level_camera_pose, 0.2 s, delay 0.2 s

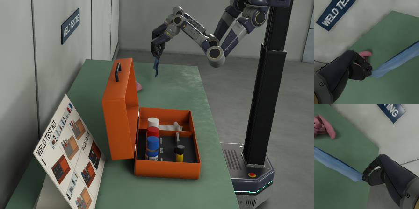R 48 664 2461, 0 100 0, -100 0 0, 0, tips 13 35 125, 17 50 125, 8 49 125, -10 43 56, -22 42 51. L 47 665 2229, 0 100 0, 100 0 0, 0, tips 15 -36 126, 25 -48 125, 6 -48 125, -10 -43 56, -22 -42 51. Base. Camera 837, 3 40 92, 100 -7 0
R512666865500600500400500500000t500500500i500500500m500500500r500500500l500500500 L512666807500600500600500500000t500500500i500500500m500500500r500500500l500500500 B500500500

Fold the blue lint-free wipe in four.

R510670861499600500400499500000t505531487i502486494m497489493l501499500 L510670803499600500600501501000t504468487i494513495m498512493l500501500
